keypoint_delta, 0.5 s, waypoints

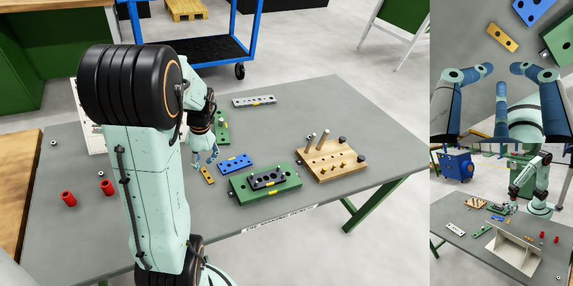R -24 639 520, 3 100 -1, 62 -3 -78, 29, tips 0 -22 146, 20 11 146, -19 11 146. Base. Camera 759, 2 73 69, 100 -3 0

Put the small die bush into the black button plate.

R301475493479499498505502512t500500500i501500500m500500500 B500500500
